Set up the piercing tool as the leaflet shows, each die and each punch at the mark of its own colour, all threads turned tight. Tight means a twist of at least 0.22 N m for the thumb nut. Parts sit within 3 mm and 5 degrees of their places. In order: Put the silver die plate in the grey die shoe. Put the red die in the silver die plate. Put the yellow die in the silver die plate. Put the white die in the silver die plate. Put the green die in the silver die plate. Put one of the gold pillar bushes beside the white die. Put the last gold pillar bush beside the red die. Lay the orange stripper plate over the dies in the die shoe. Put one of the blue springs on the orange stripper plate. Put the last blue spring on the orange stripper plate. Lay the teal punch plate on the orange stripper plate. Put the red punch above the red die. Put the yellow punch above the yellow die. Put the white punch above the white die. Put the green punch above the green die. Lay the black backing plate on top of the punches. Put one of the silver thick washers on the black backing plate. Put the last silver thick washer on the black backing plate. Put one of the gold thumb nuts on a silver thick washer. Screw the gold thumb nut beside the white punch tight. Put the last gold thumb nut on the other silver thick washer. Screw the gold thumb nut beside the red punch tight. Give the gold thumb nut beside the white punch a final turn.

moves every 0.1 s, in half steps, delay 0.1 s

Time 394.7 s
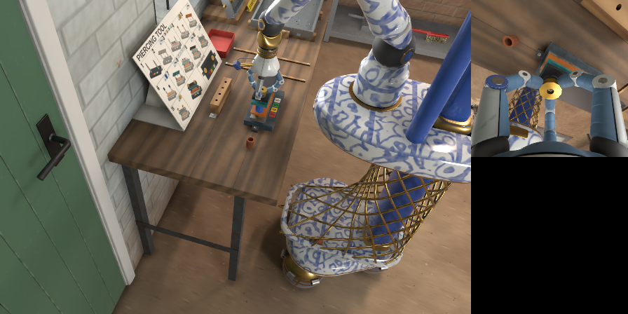C549 R536718505498600498542503590027t500480631i519511632m480513632e572592466

R502502495499608498500
R502504495498608496500
R503504497498608496500i487496493
R503504497501602497500t500504498i490497495m507493495e491530454
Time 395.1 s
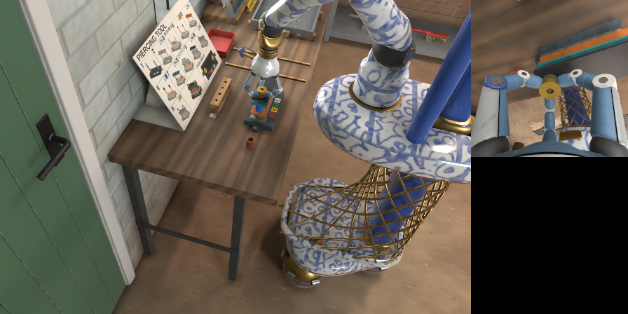C549 R536718505497600499596503529027t500479631i520510631m481512631e570597458

R502504495501566497500t500502500i496499499m503498499
R502504495499526498500t500501500i500500501m500501500
R504504494500506500500t500499500i501501501m499501500
R508504492500494500500t500499500i501502500m498501500
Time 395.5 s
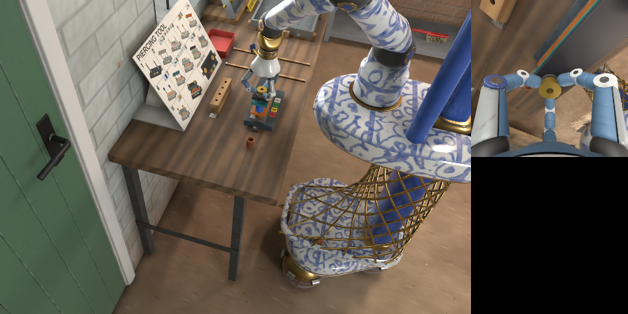C549 R536718505497600501599503488029t500478631i521510632m481512632e569601451

R506502493500454500500t500498500i501502500m497501500
R503500497500410500500t500498499i501502499m497502500
R502500499500392500500t500498499i501501499m498501500
R500500500501390502500e506476541
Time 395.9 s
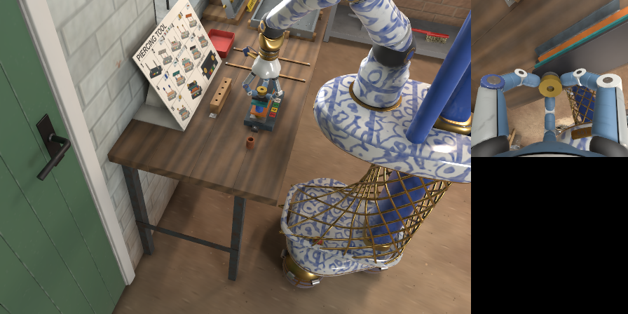C549 R537718504497600500595503532036t500475631i524514632m478514632e570598455

R500498500501390502500
R500498500501392502500
R501500502499392503500t500501500
R501500502499392503500i499498499e504486535
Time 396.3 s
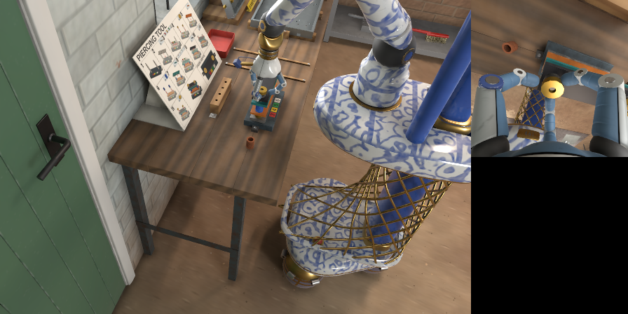C549 R537718504498600498539503592038t500474631i525514632m477514632e572593464

R500498500501392502500
R499498498501392502500i499499500
R498498501500392500500
R499498503500392500500t500499501i500501501
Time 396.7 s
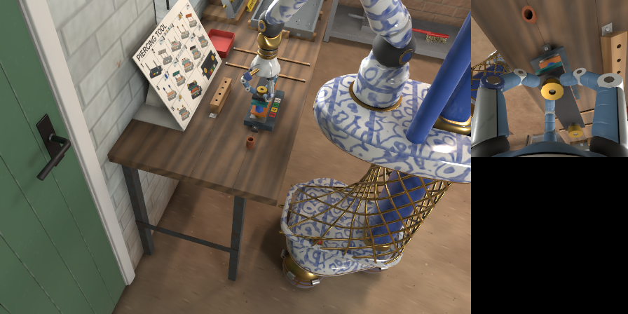C549 R537718504500600497458503591036t500475631i524512631m477514632e573590472

R500500500501392502500t500498501
R500500500501392502500
R500498500501392502500t500499500
R498498501501392502500
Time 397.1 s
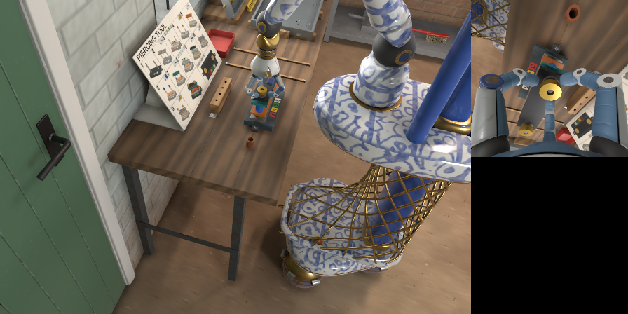C549 R537718504502600498405503530038t500473632i524513632m477514632e574588479

R500500500500392500500
R500500500500392500500e505496517
R501498502501392502500
R501498502503392501500m499500500
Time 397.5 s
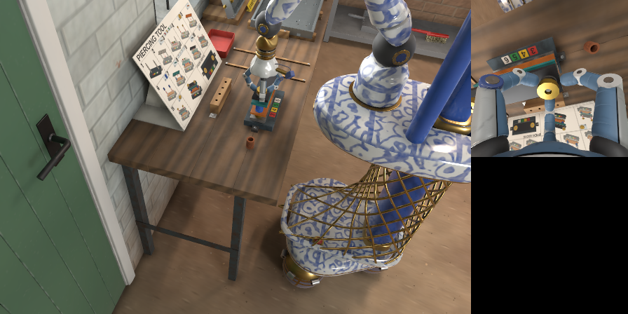C549 R537718504503600500414502449038t500473632i524513632m477514632e575587484

R501500502503394501500t500499501m499500501
R500500500500394500500i500501501
R500498500500392500500
R500500500501392502500
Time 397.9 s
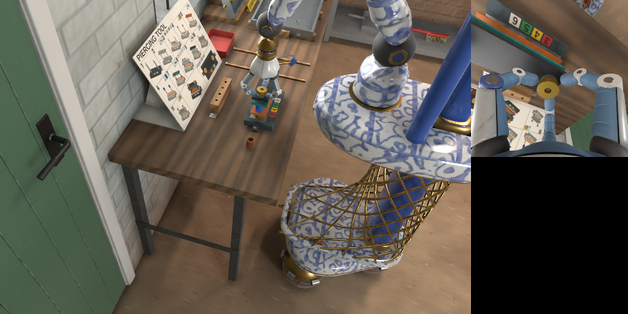C549 R537718504501600502490502401040t500472633i524514633m476514633e578585491

R502500499501392502500
R501500502502392499500t500503500i497499500m502498500
R501500502502392499500t500505500i495497500m504497500
R501500502500400500500t500505500m504497500e507498523
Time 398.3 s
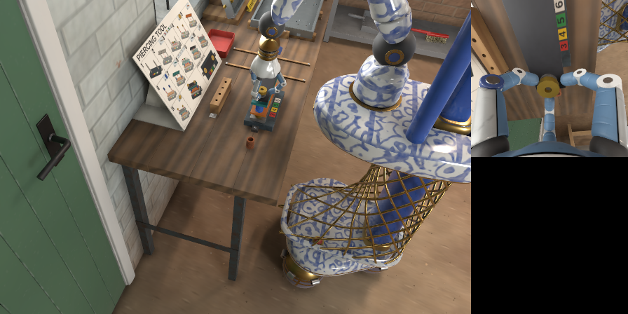C549 R537718504499600503559503419037t500474633i523513633m477513633e579585496

R501498502500438500500t500499500i495497500m505498500
Rt500499499i499499499m501500499
Rt500503498i495497497m505498497
Rt500507497i491495494m509495494
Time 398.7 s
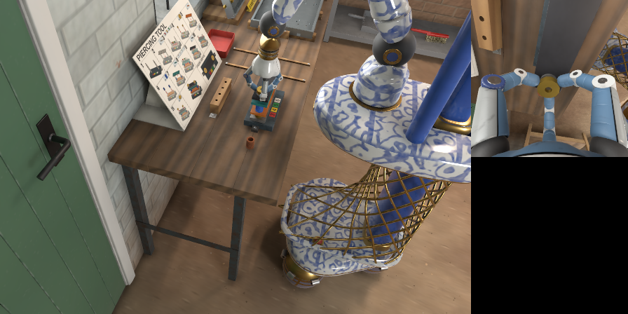C549 R537718504498600502585503447031t500475632i519511633m480511633e580585499

R500500500500508500500
R499500498500546500500t500506497i491495495m509495495
R499500498498588501500
R501498497498606501500t500507497
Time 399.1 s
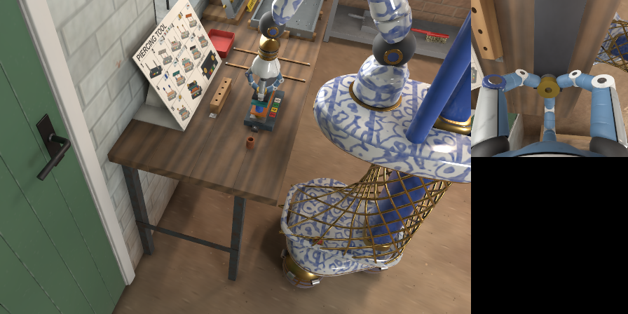C549 R537718504499600502569503428028t500477632i518510632m482511632e580585498

R501498497500608500500i489495494m510494495
R501500497499608498500t500509496i488494493m511493494
R501500497497608499500m512493493
R501500497497608499500t500509495e491504469
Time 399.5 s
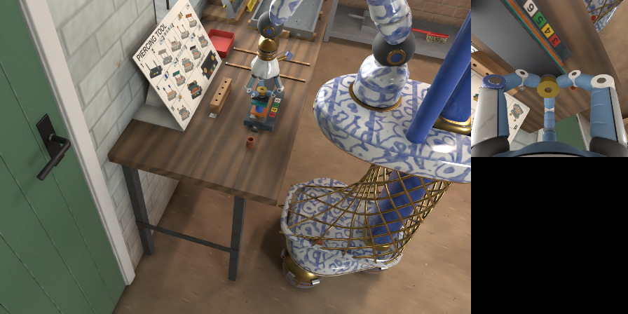C549 R537718504501600502493502400027t500477632i518510632m481511632e578585492

R504500498499608498500
R503500497499608498500
R503500497499610498500
R503500497499610498500
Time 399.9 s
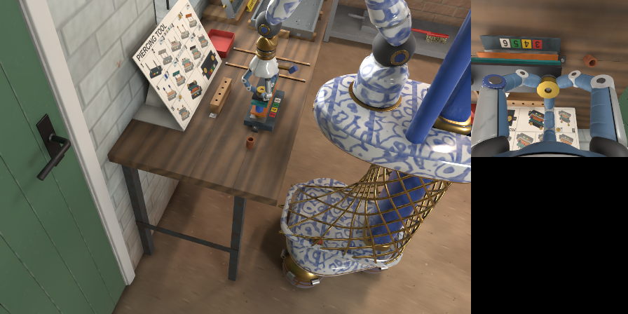C549 R537718504502600501422502438027t500477632i517510632m481511632e576586486

R503500497499608498500
R505500496497608499500
R504502494497608499500e494506470
R504502494499608498500
